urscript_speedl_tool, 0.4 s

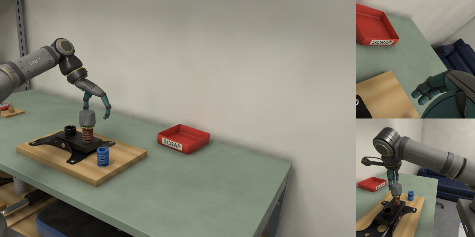R -241 341 946, 0 100 0, 97 0 -26, 57, tips 18 5 105, 18 75 106, 3 75 106. Base. Camera 493, 2 34 94, 100 -7 0

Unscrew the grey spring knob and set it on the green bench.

speedl(in_tool([-0.027, -0.020, 0.013, 0.00, 0.01, 0.13]), a=5)
rq_move(60)
set_thumb([-0.007, 0.000, 0.000])
set_index([0.000, 0.000, 0.000])
set_middle([0.000, 0.000, 0.000])
set_base([0.000, 0.000, 0.000])
